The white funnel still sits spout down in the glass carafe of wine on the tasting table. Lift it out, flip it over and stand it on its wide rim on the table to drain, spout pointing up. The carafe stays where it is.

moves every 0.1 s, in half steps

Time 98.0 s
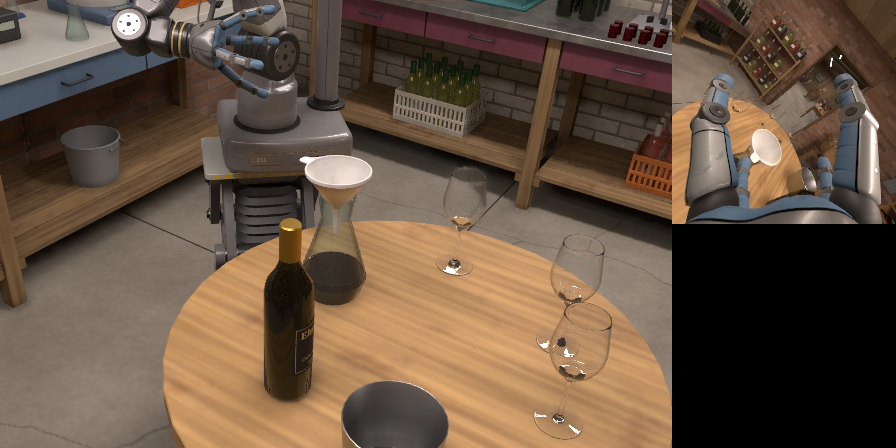C531 R477598551599507488488496401126t500427623i572500623m500572623r428500623e457555600

R500498502
R498504496508502497500
R497516490523506491500
R498528482536510486500
R499536478547514481500
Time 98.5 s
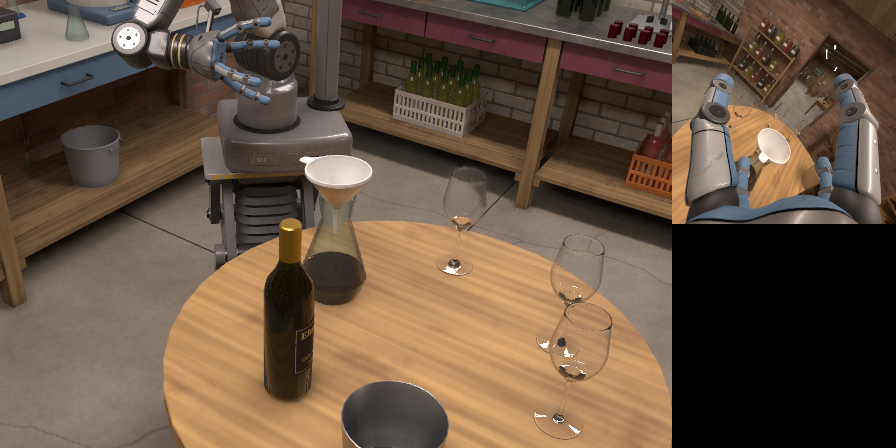C531 R477603548599502483483517403126t500427623i572500623m500572623r428500623e454556598

R499544476557514477500
R499552474566514474500
R501558474574516473500
R503564476578516469500
R506570481583516466500
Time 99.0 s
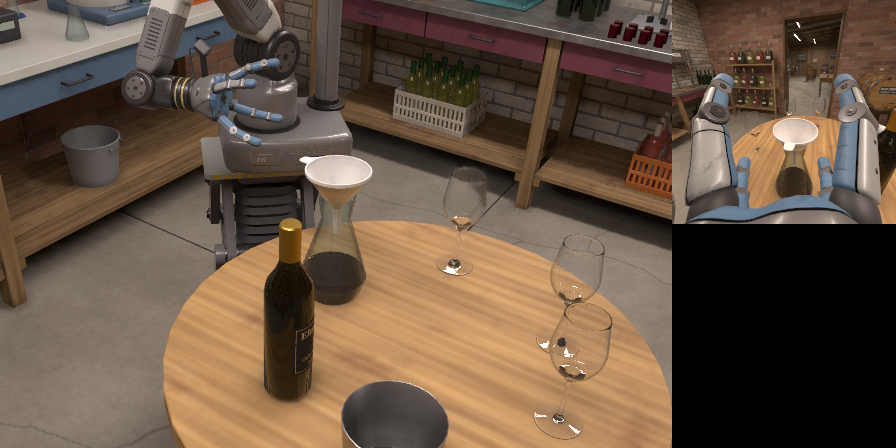C531 R477618541594493468485578439126t500427623i572500623m500572623r428500623e447563588

R508574483585514466500
R509576489585514464500
R511578493585514464500
R512576499581512465500
R514572504577510465500
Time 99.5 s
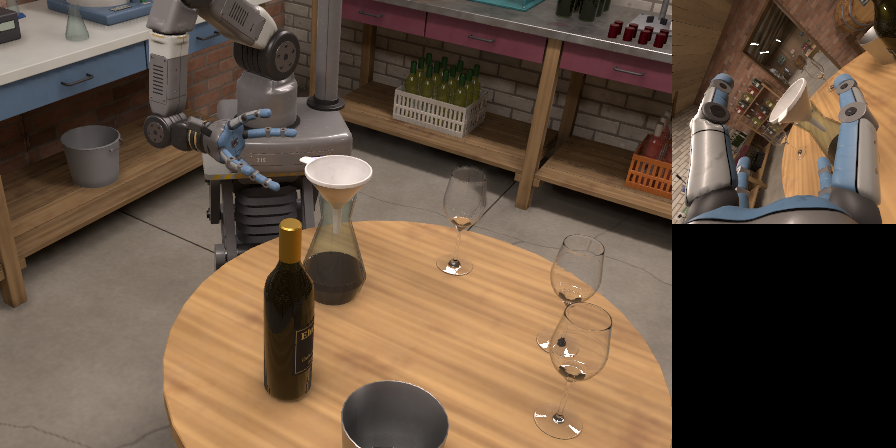C531 R480640538587494451514598513126t500427623i572500623m500572623r428500623e440575578

R515566510573510466500
R515558512566510472500
R515550512553508476500
R513540512543506481500
R507524509528504487500
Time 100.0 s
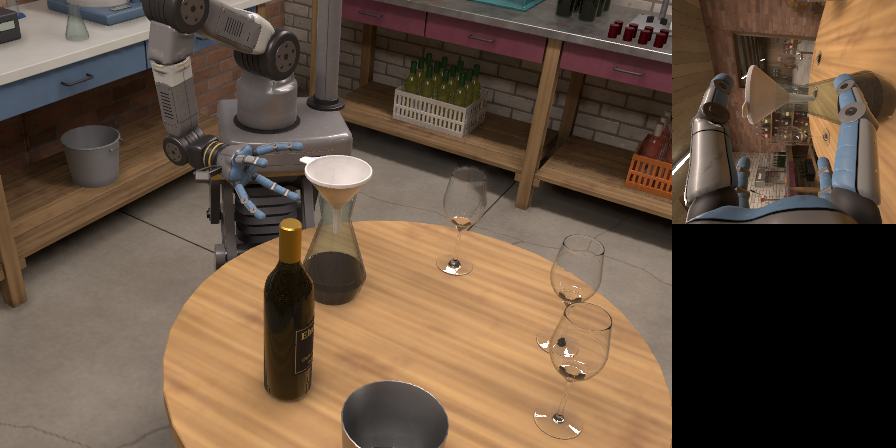C531 R484654540582502443538573557126t500427623i572500623m500572623r428500623e436584572

R502508504513502495500
hold
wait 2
R500498502
R500496504
hold
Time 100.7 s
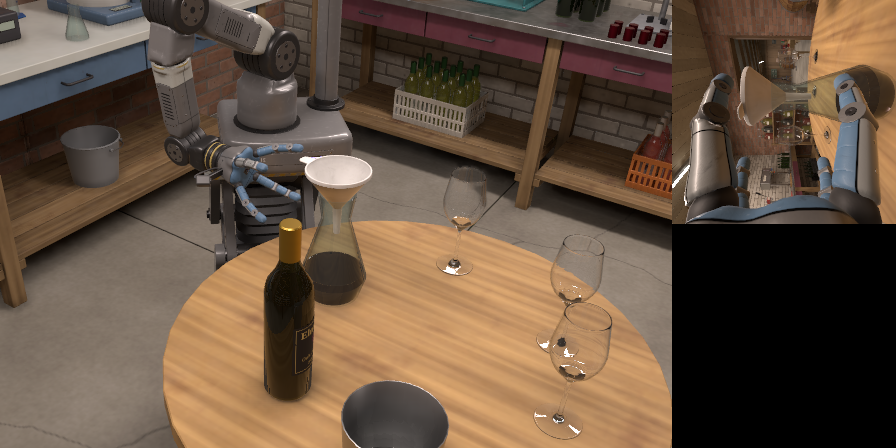C531 R484655540582503443539571559126t500427623i572500623m500572623r428500623e436585572

hold
R502498500
R515506492
R533512480
R550516466498500498500
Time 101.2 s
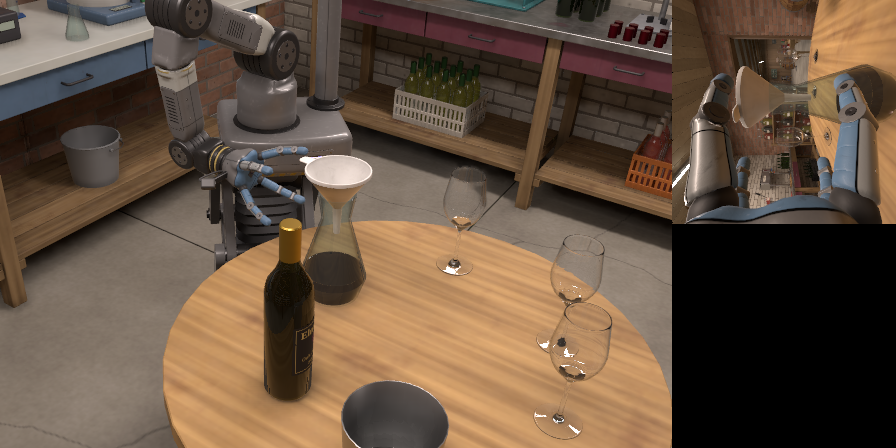C531 R488656538582503443539571559126t500427623i572500623m500572623r428500623e439586569

R564516457
R570512456500500500500
R565508460
R554502466
R540498473
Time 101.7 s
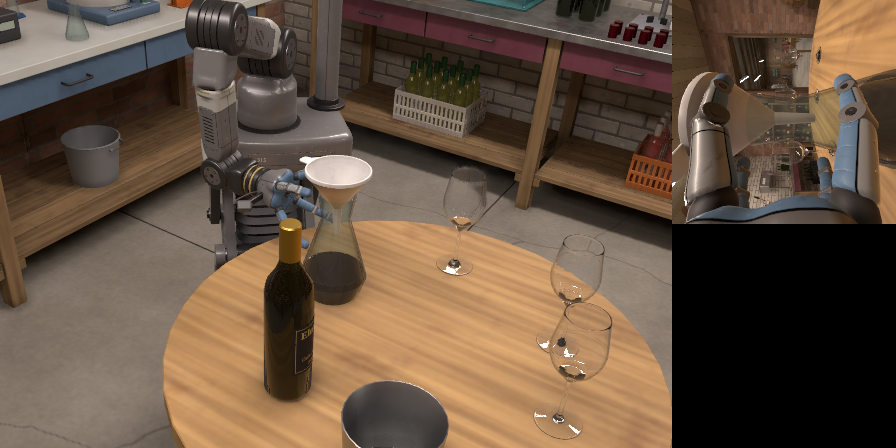C531 R505659527583502444538571559126t500427623i572500623m500572623r428500623e457590558

R526498483
R517498490
hold
R502496500
hold
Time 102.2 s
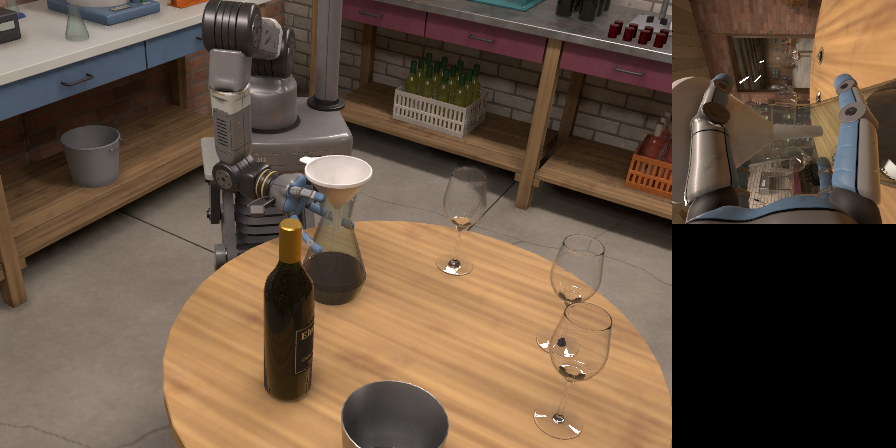C531 R509659524582502443539571559126t500427623i572500623m500572623r428500623e462590557

R498498502
Rt500504500r501500499
Rt500503499r502500499
Rt500504500r503500500
Rt500505500r505500500
Rt500507501r506500501
Rt500506500r506500500
Rt500505500r506500500
Rr505500500
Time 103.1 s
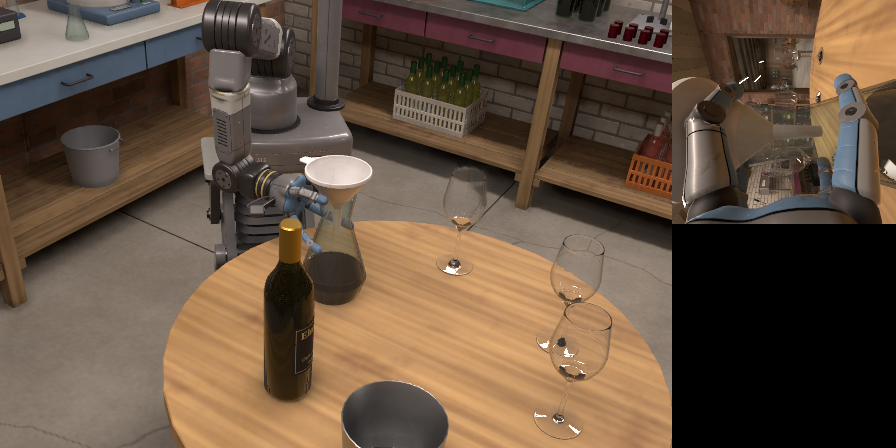C531 R509659524582503443539571559119t500440623i572500623m500572623r438500623e462590557

hold
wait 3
R498492502
R498486504
R498478504
R498470504
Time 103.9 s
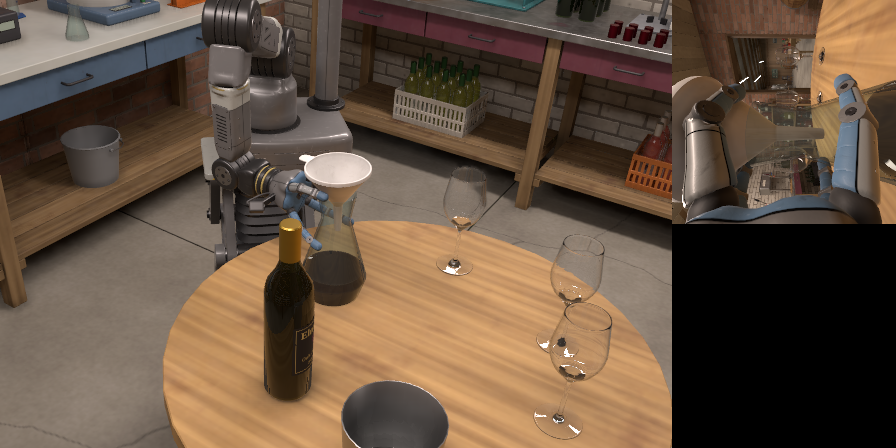C531 R509657524582503443539571559119t500440623i572500623m500572623r440500623e462587559

R491456507502500502500
R487444510503500504500
R482440514503500504500
R482446514502500504500
R484456512502500504500
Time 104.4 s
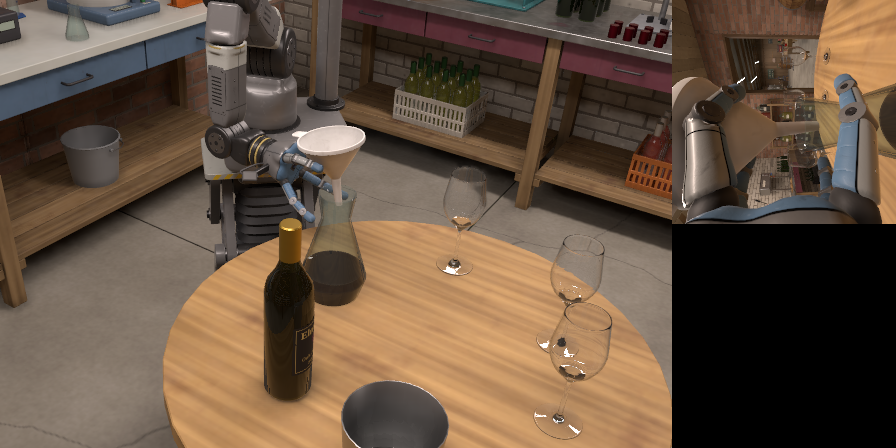C531 R506644526582507443536571561119t500440623i572500623m500572623r440500623e461573569

R487468508502500502500
R493482505
R498494504
R498498502
hold
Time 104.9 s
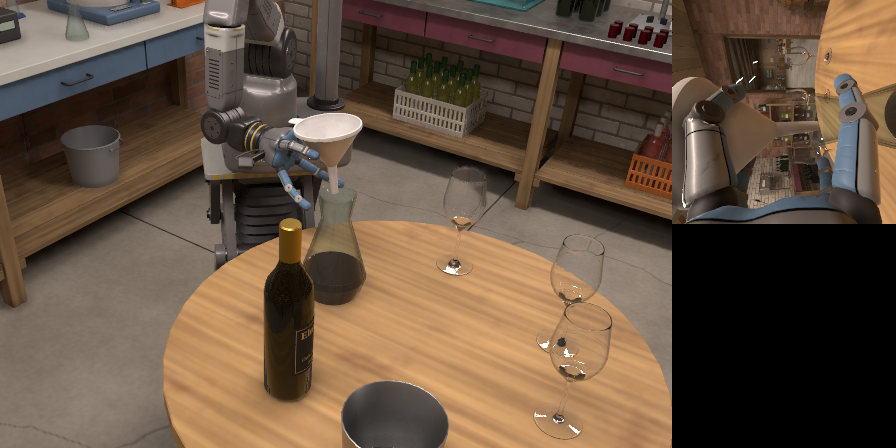C531 R504640527582508443535571561119t500440623i572500623m500572623r440500623e461569574

hold
hold
R509498495
R519498490
R522498487
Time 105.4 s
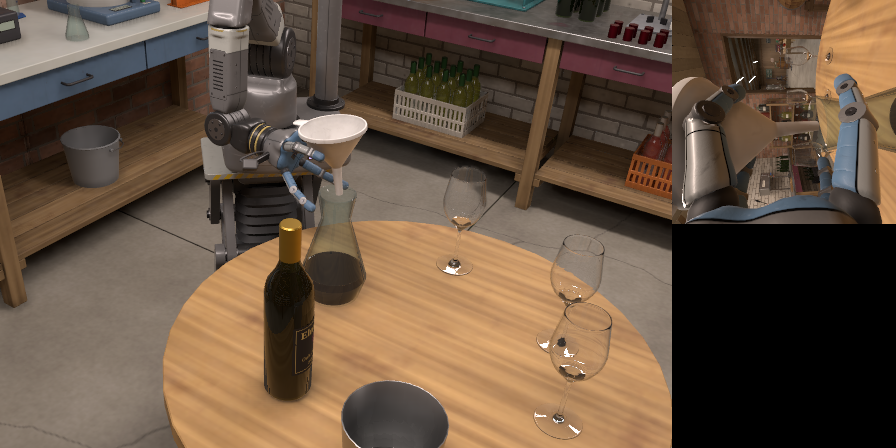C531 R507640526582508443535571561119t500440623i572500623m500572623r440500623e462569573

R522498487
R522498487
R522498487502500500500
R520498486
R518496488
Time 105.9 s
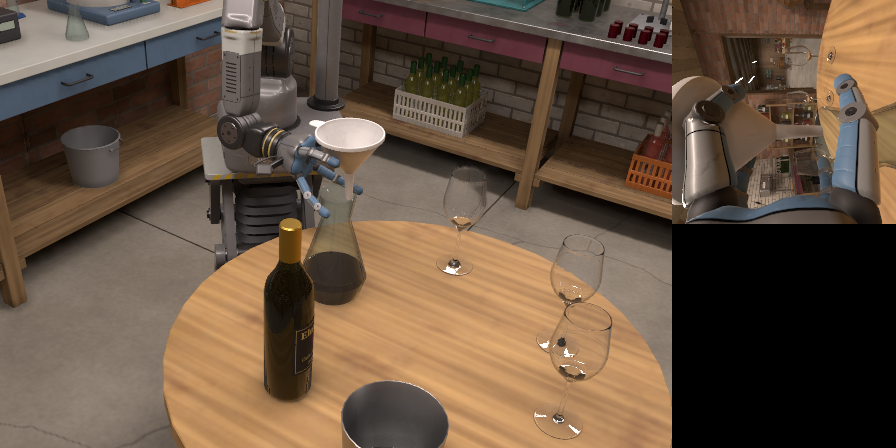C531 R513640521582509444535570562119t500440623i572500623m500572623r440500623e467569572

R511498493
R502498500
R489498509
R480496516
R476496517
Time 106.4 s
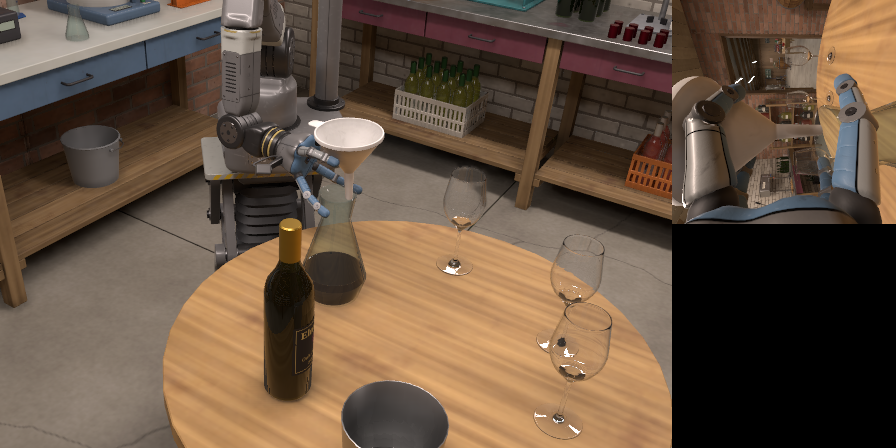C531 R511640523582509443535570562119t500440623i572500623m500572623r440500623e467569572

R476498517
R476498517
R476496517
R476496517
R478498517
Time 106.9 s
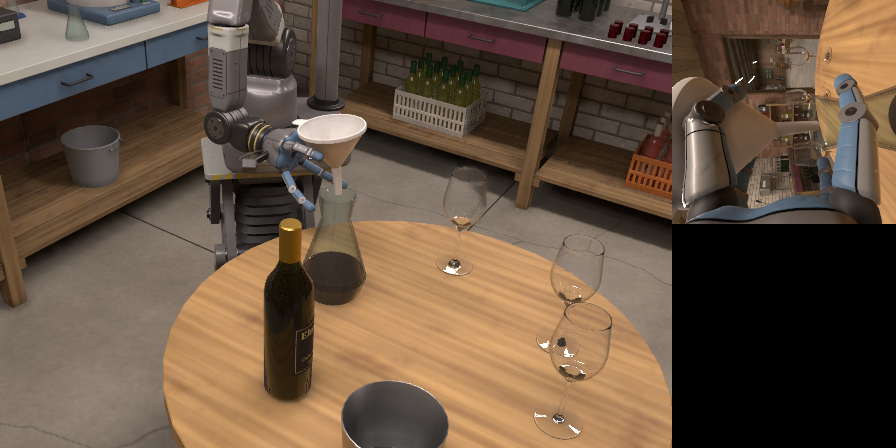C531 R505640527582509443535570562119t500440623i572500623m500572623r440500623e462568573

R487498510
R495498505500498502500
hold
R498498502500500500500
hold
hold
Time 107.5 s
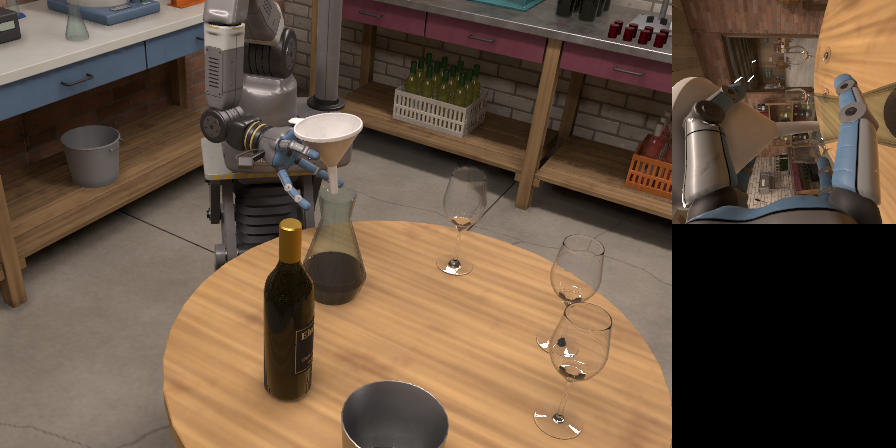C531 R504640528582509444535570562119t500440623i572500623m500572623r440500623e461568574

R509498495
R520498488
R522498485
R522498487
R520498486
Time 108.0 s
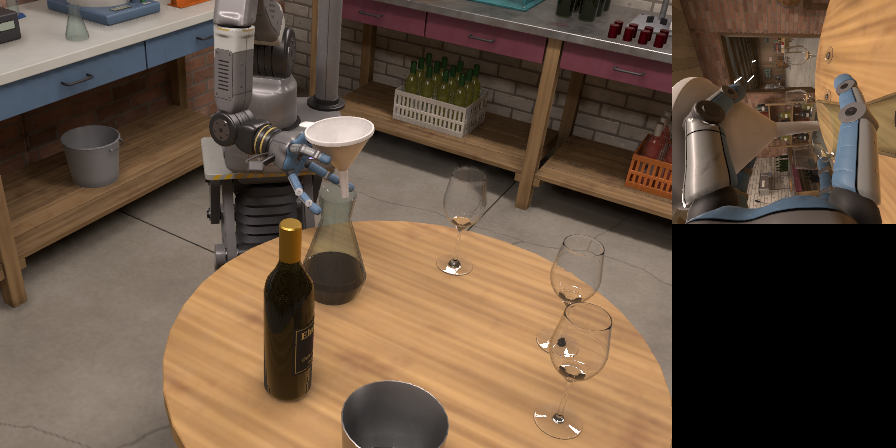C531 R509640524582509444534570562119t500440623i572500623m500572623r440500623e464569573

R520498486498502498500
R520496486
R520496488
R511498493
hold
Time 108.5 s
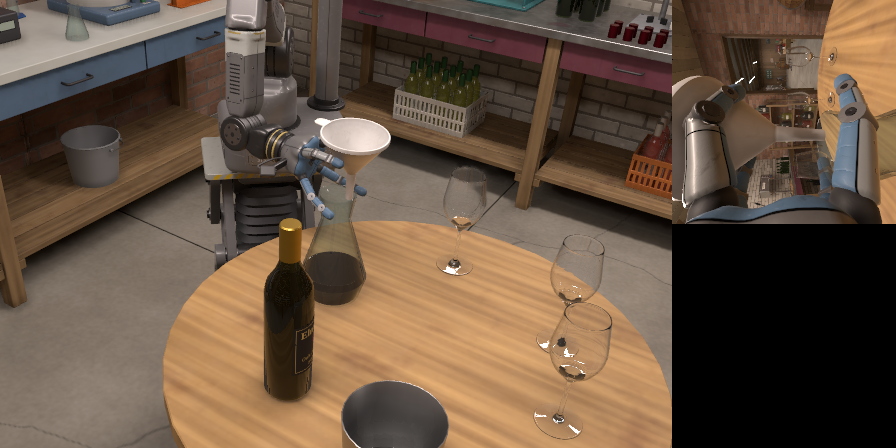C531 R514640521582508443535570562119t500440623i572500623m500572623r440500623e468570571

R489498509
R480498516
R476496517
R476496517
R476498517
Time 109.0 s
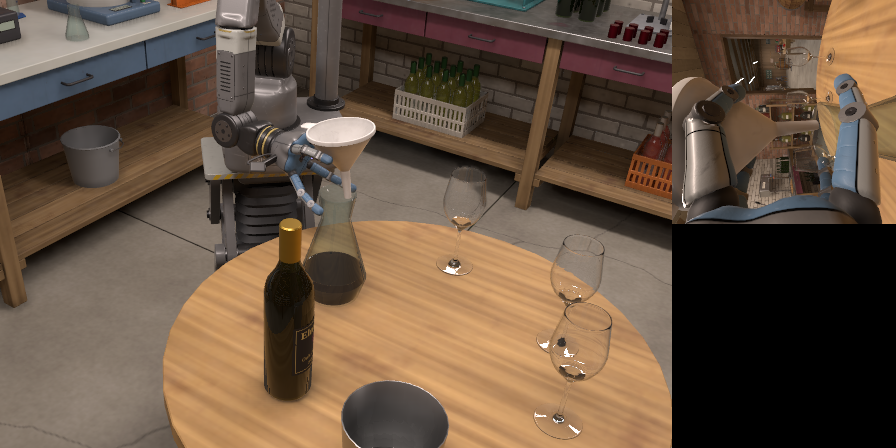C531 R509640524582508443536570561119t500440623i572500623m500572623r440500623e465569572

R476498517
R476498517
R478496517
R487496510
R495498505
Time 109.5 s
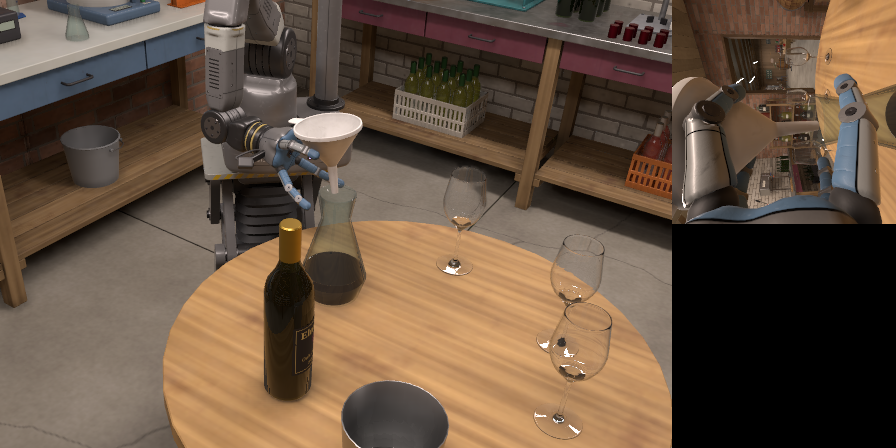C531 R504640527582508443536570561119t500440623i572500623m500572623r440500623e461568574

hold
hold
R509498495
R518498488
R522498487
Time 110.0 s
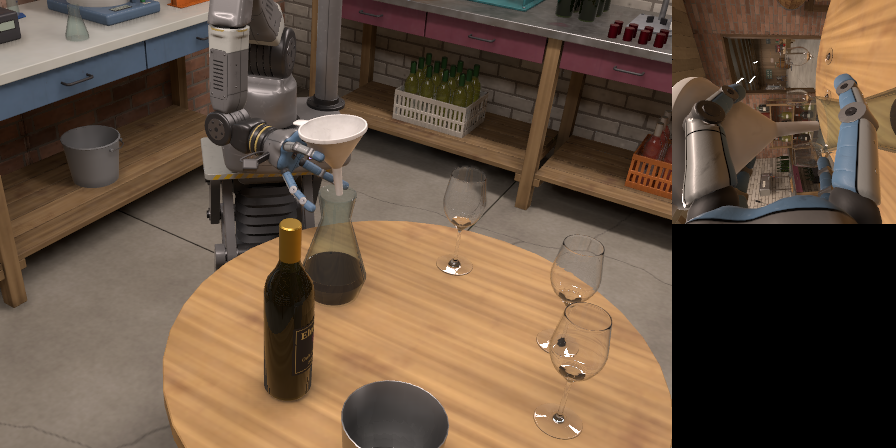C531 R507640526582508443536570562119t500440623i572500623m500572623r440500623e462569573

R522498487
R520498486500498500500
R520498486
R520498486
R520498488
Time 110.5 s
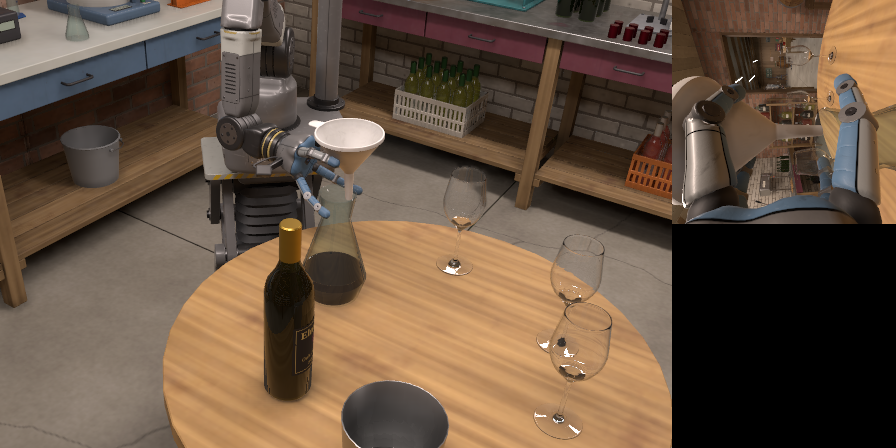C531 R513640521583508444535570562119t500440623i572500623m500572623r440500623e467570571

R513498493
R502498500
R489496509
R478496515
R474498517500500502500
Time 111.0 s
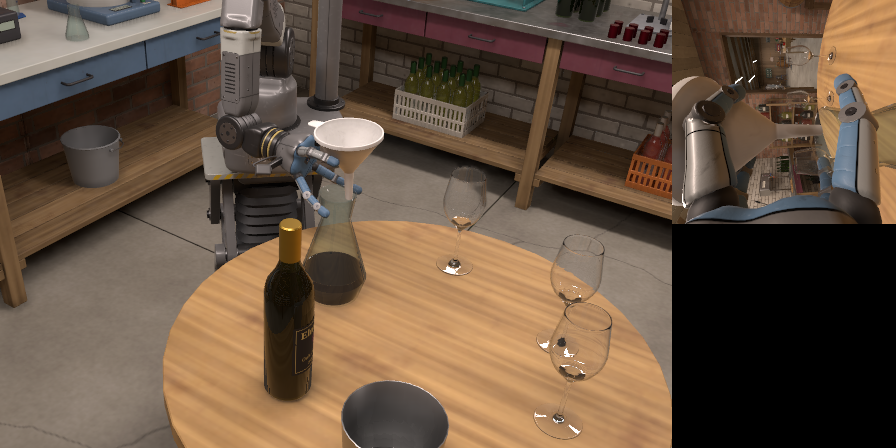C531 R511640522582509444535570562119t500440623i572500623m500572623r440500623e467569572

R476498517
R478496517
R478496517
R476498517
R478498517
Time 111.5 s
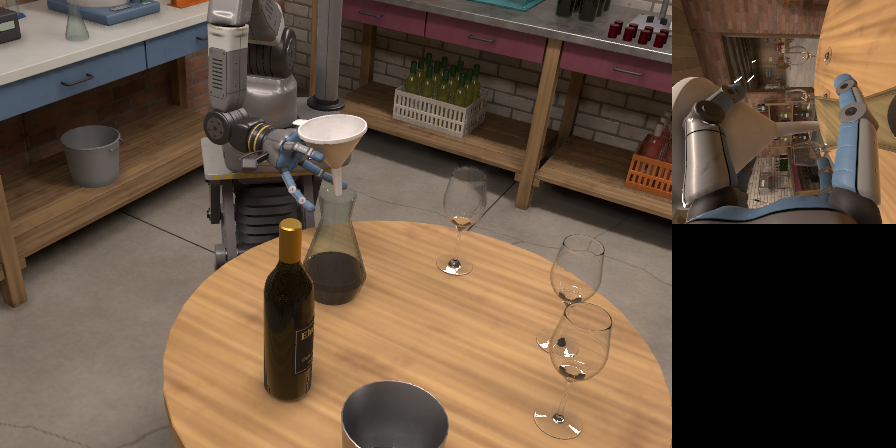C531 R505640527582509444534571562119t500440623i572500623m500572623r440500623e462568573

R487496510
R494498503
R498498502
hold
R500498502
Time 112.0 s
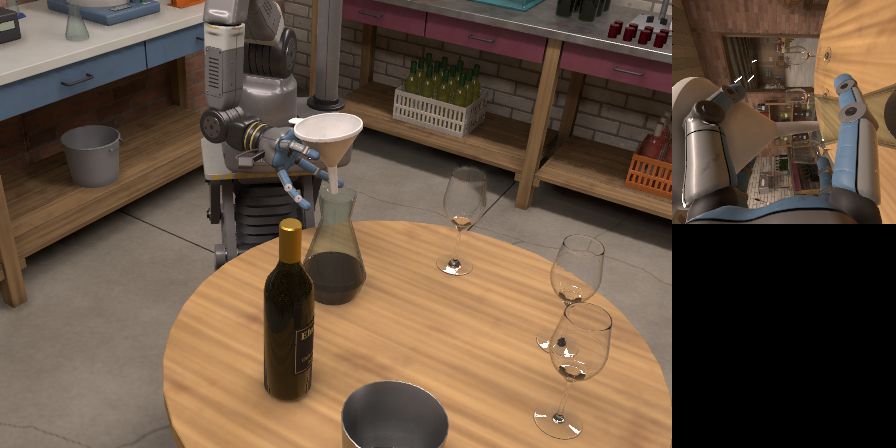C531 R504640527582509444534571562119t500440623i572500623m500572623r440500623e461568574

R508498497
R517498490
R522498487
R522498487500502498500
R520498486
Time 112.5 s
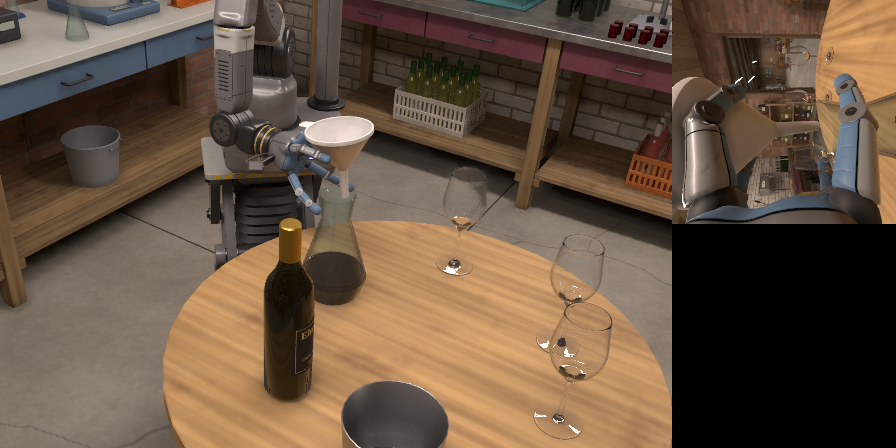C531 R509640524582509443535570562119t500440623i572500623m500572623r440500623e464569573

R520498486
R522498487
R520498488
R511498495
hold
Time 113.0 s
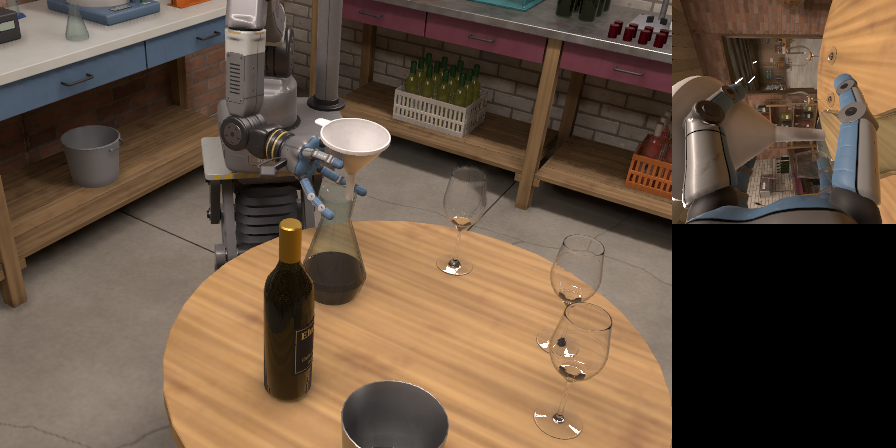C531 R514640521582509443535570562119t500440623i572500623m500572623r440500623e468569571

R489496509
R478496515
R476498517
R476498517
R476498517
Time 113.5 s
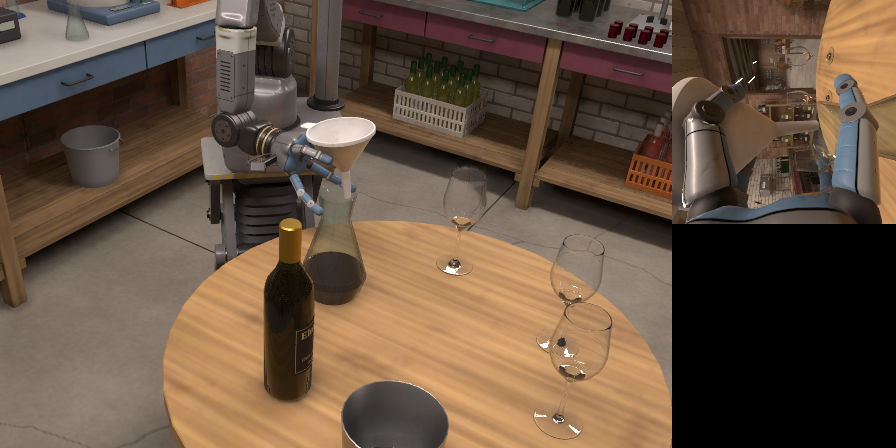C531 R509640524582509443535570562119t500440623i572500623m500572623r440500623e465569572

R476496517
R478496517
R478498517
hold
R495498505
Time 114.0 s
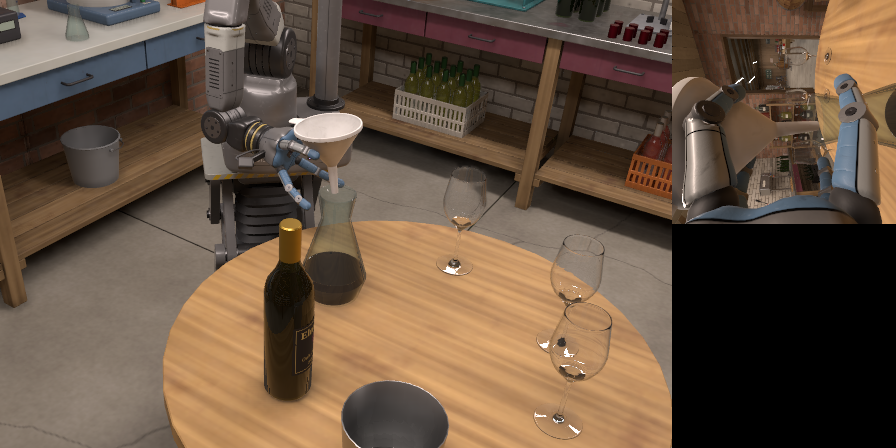C531 R504640528582508443535570562119t500440623i572500623m500572623r440500623e461568574

hold
hold
R502502498
R509504493
R518504488
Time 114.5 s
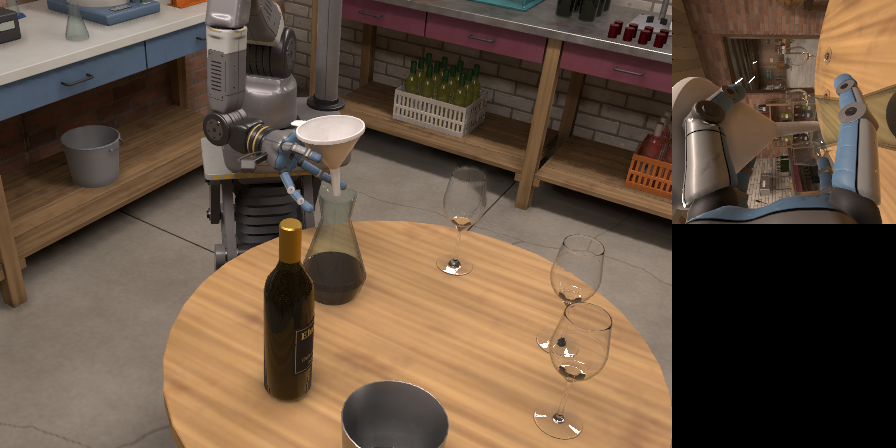C531 R506641526582508443535570562119t500440623i572500623m500572623r440500623e461569573

R522504485
R524500483
R526498485
R522498488
R517498490
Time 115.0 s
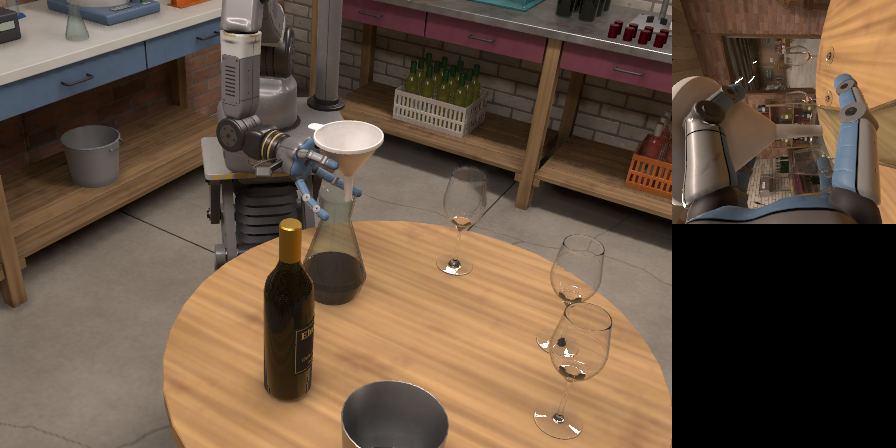C531 R512642522582509443535570562119t500440623i572500623m500572623r440500623e467570571

R511496493
R506496497
R502498498
R500498500
hold
hold
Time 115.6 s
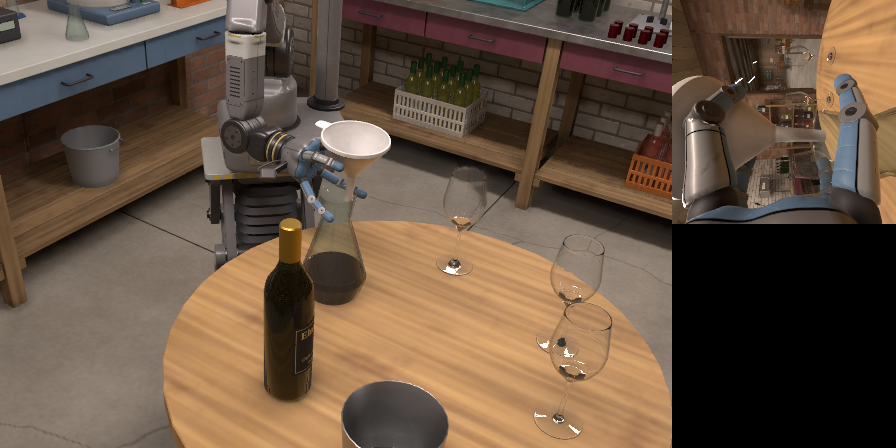C531 R514642521582509443535570562119t500440623i572500623m500572623r440500623e468570570

hold
R491496507502500502500
R484496512502500504500
R478494517501498506500
R476494519503498506500
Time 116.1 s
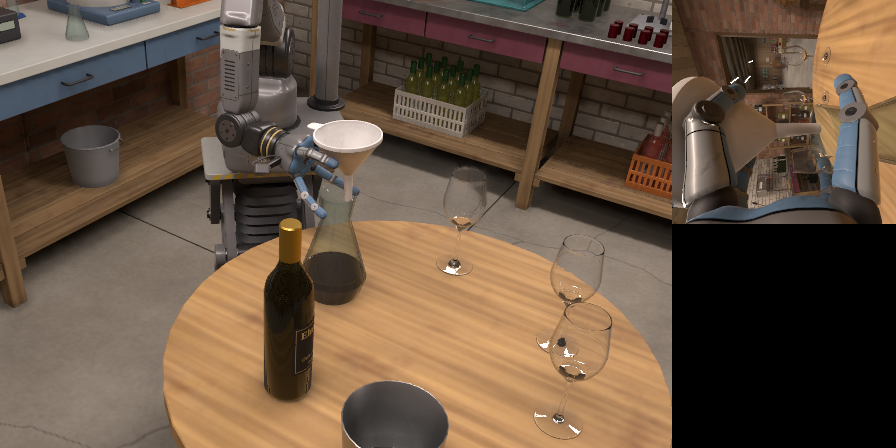C531 R511641523582512444532570563119t500440623i572500623m500572623r440500623e467569572

R476494519
R478496519
R480496516
R485496510500500500500
R489496507
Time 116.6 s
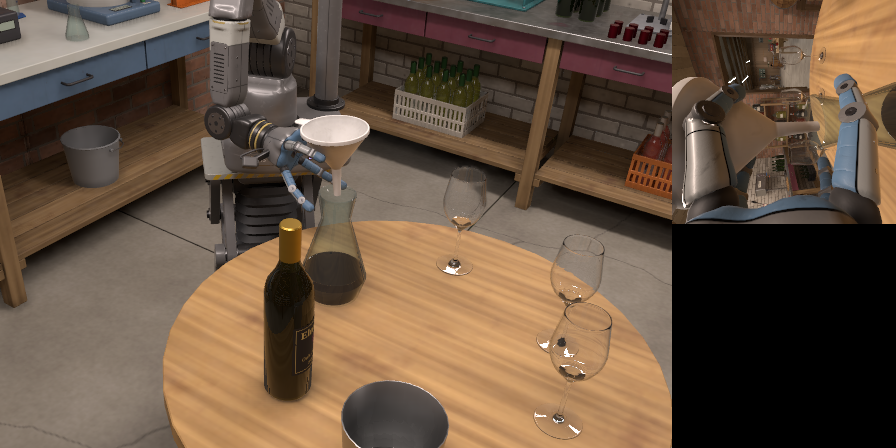C531 R506640527582514444532570564119t500440623i572500623m500572623r440500623e463567575

R493496507
hold
hold
hold
R496492502
R494484503500502498500
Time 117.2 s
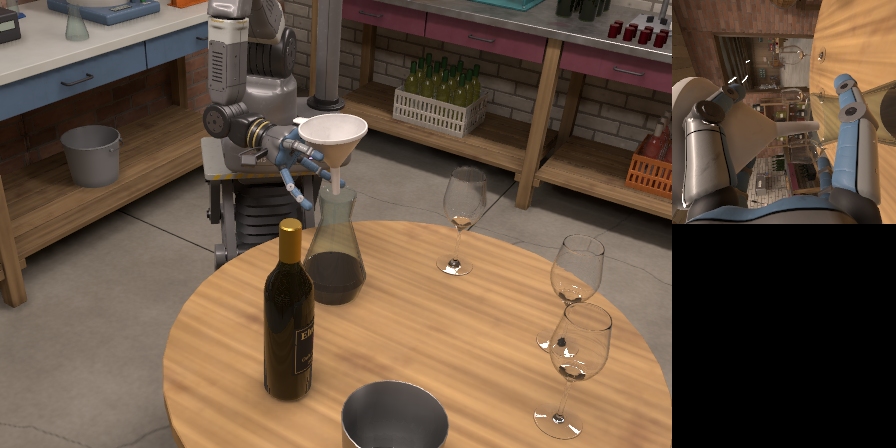C531 R505640527582514444532570564119t500440623i572500623m500572623r440500623e462566576

R487482508
R480486512498500496500
R476492515497500496500
R472498517497500496500
R472504517497500496500
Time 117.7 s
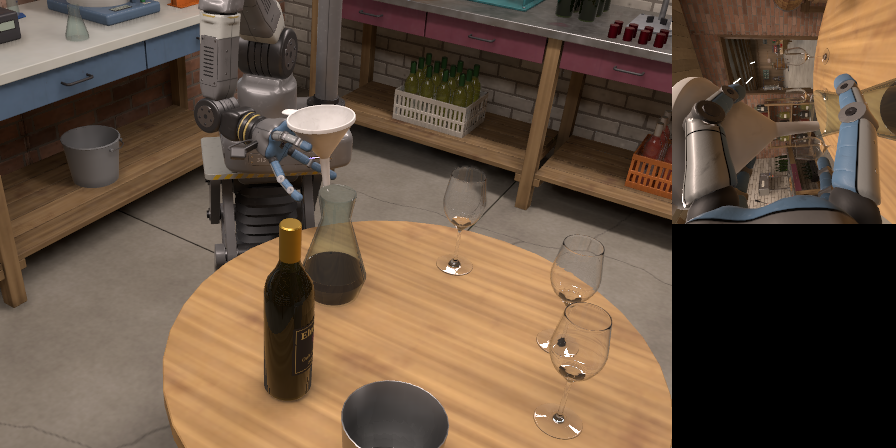C531 R500637530582510443535570562119t500440623i572500623m500572623r440500623e459565578

R476510515497500496500
R484514512
R493512507
R502508500
R506504497
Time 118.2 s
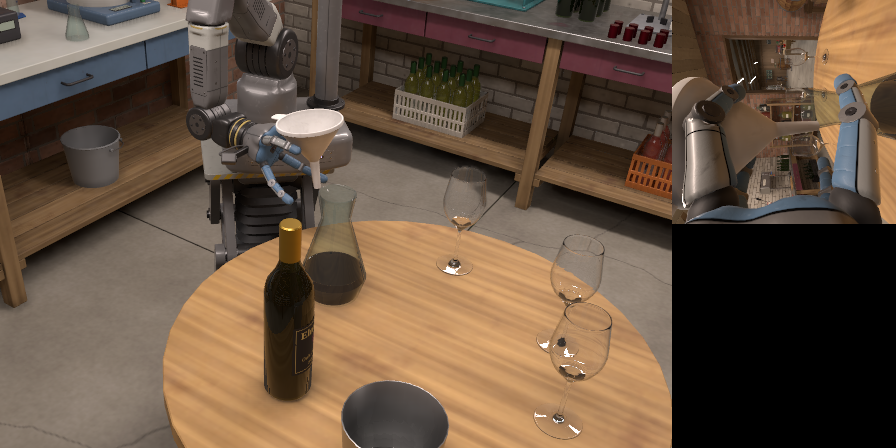C531 R497641532582508443536570561119t500440623i572500623m500572623r440500623e454569575

R509500495
R509498495
R508498497
R506498497
hold
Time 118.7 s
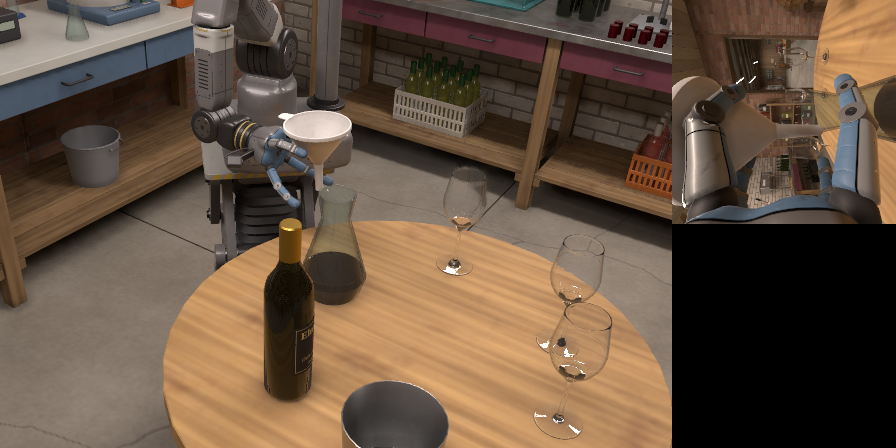C531 R499641530582508443536570561119t500440623i572500623m500572623r440500623e456569574

hold
hold
Ri496500500m500496500
Ri480500505m500480505
Ri480500505m500480505
Ri480500503m500480503
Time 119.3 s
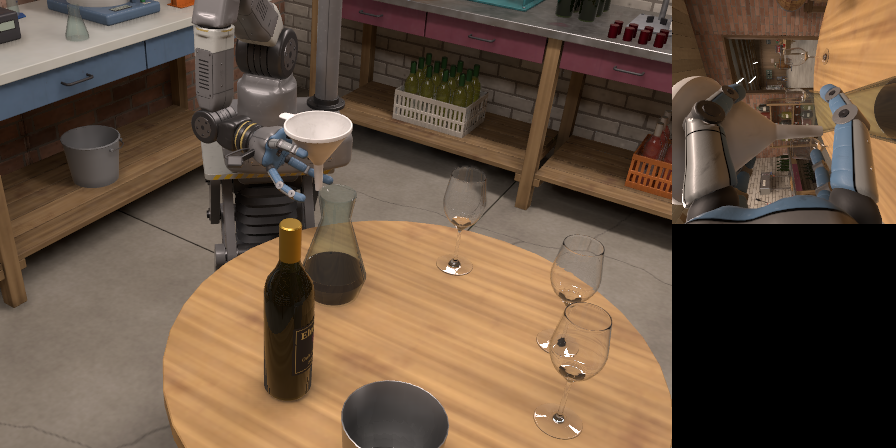C531 R499641530582508443536570561102t500440623i556500628m500556628r440500623e457569574

Ri480500501m500480501
Ri480500500m500480500
Ri480500498m500480498
Ri481500497m500481497
Ri483500497m500483497
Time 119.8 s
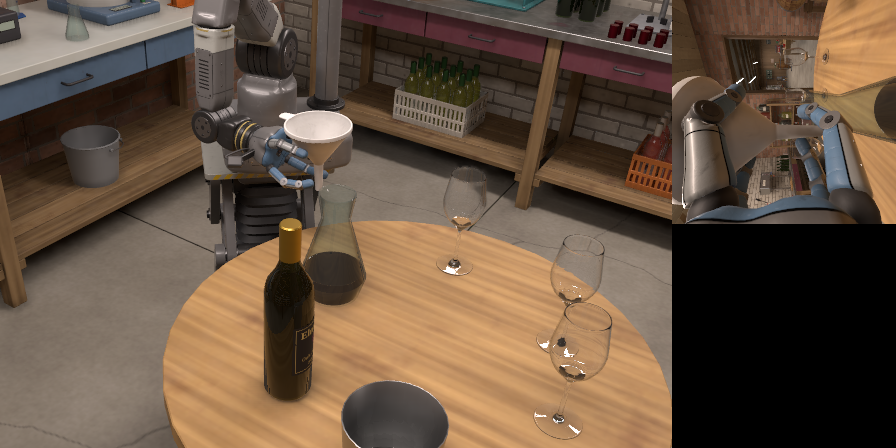C531 R499641530582508443536570561073t500440623i526500626m500527626r440500623e457569574

Ri485500497m500485497
Ri489500498m500489498
Ri492500498m500491498
Ri489500496m500488496
Ri485500493m500487495
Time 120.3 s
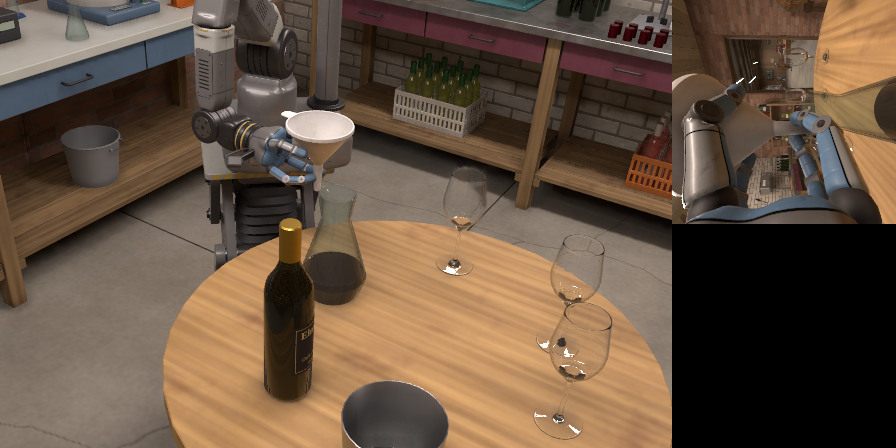C531 R499641530582508443536570561064t500440623i518500625m500517625r440500623e457569574

Ri483500492
Ri483500492
Ri483500491
Ri483500491
R498492504
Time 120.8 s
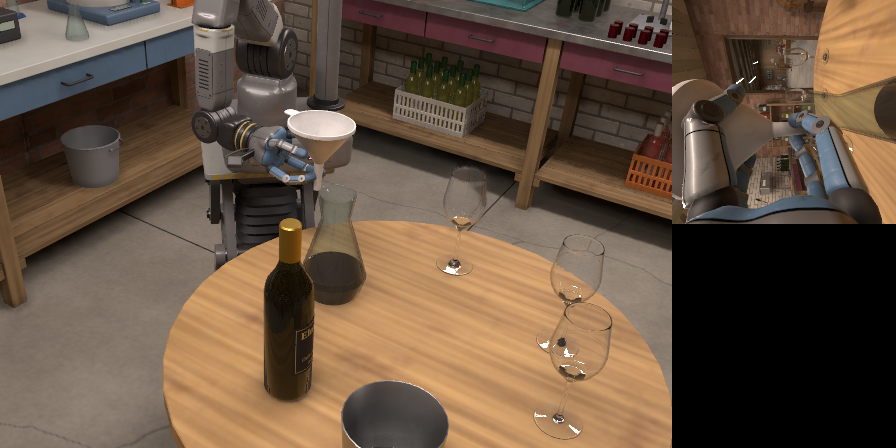C531 R499641530582508443536570561064t500440623i516500624m500518626r440500623e457569574

R496484503
R495476505
R495472505
R496472503
R498476502
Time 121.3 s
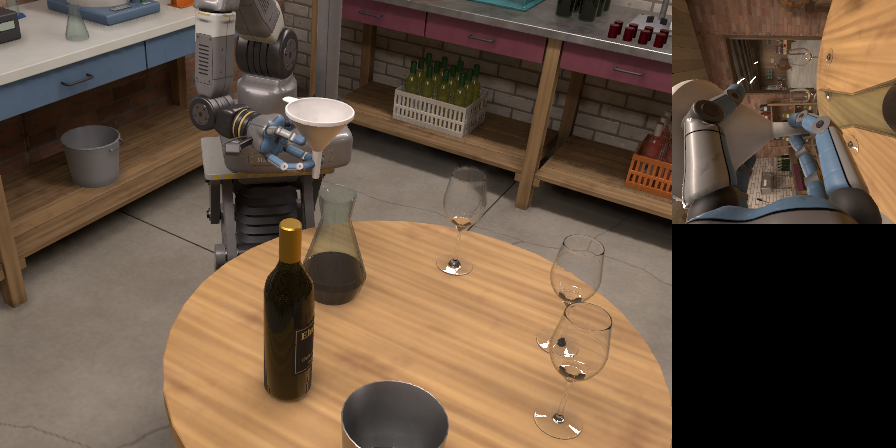C531 R499635531582508443536570561064t500440623i515500624m500518626r440500623e458565579

R500486502498498498500
hold
R498498502500500500500
hold
hold
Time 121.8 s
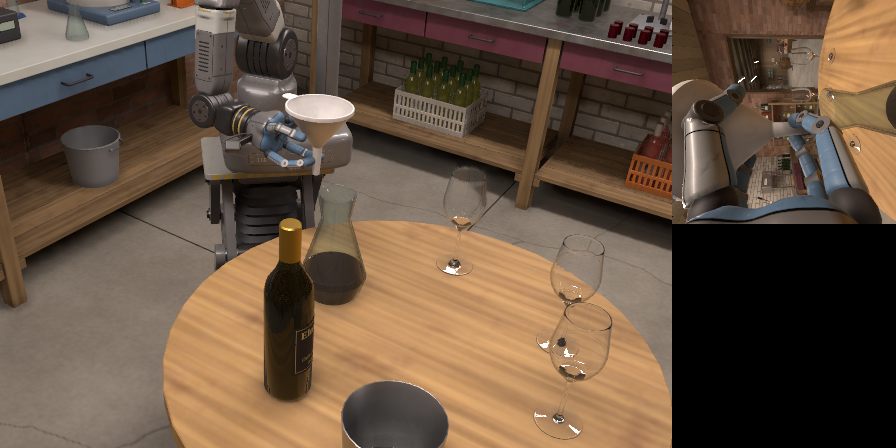C531 R499634531582507443536570561064t500440623i515500624m500518626r440500623e458564581

R493482495494500503500
R488466486485498510500
R482462482472498519500
R478466479459498525500
R475468475448496532500
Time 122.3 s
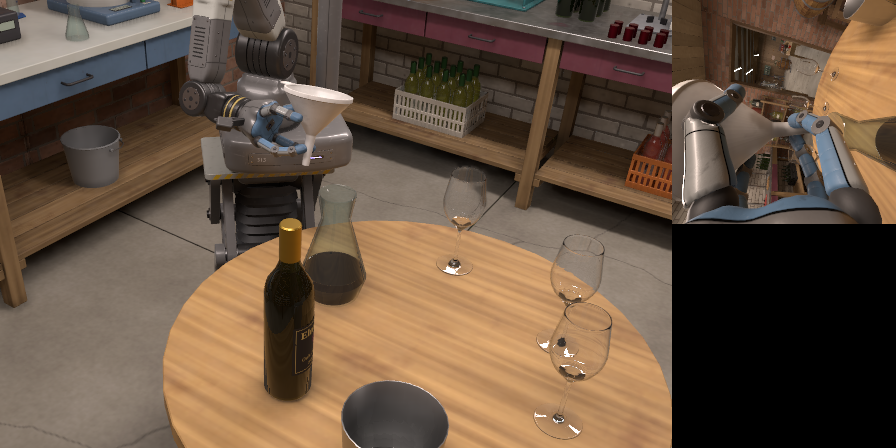C531 R495626526582506443522588542064t500440623i515500624m500518626r440500623e459561585

R472470468441496539500
R470476466432496544500
R468482466426496547500
R466488464421496551500
R466494464419498553500
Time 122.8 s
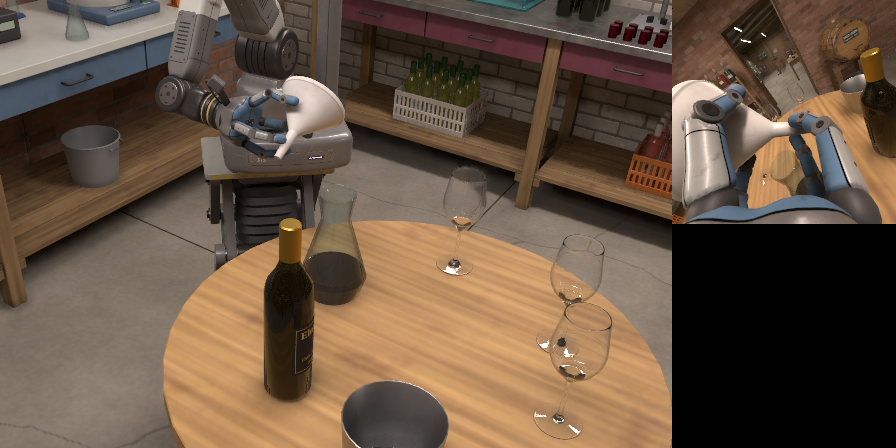C531 R486621516582504444479595476064t500440623i515500624m500518626r440500623e456562584

R466504462415498554500
R466516462413498556500
R466538464415498556500
R468560466415500556500
R470580466415500556500
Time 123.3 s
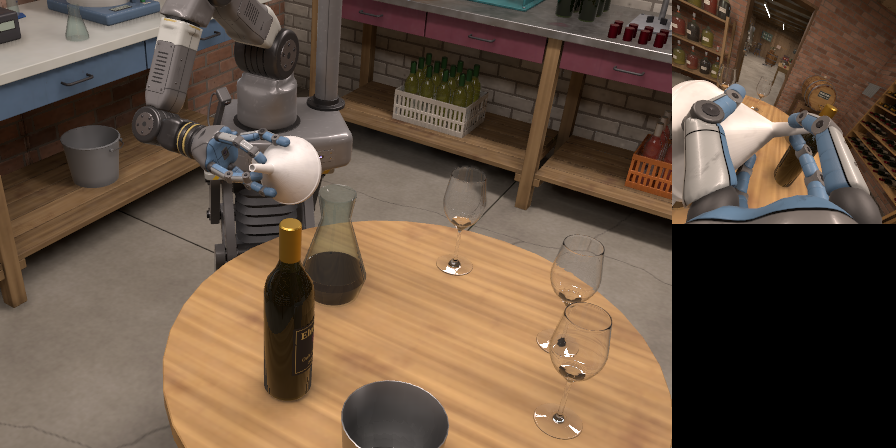C531 R478632506582501443445529421064t500440623i515500624m500518626r440500623e449573574

R472596468419500555500
R473612471423500551500
R477618475428502548500
R480614479434502542500
R484604484443502537500
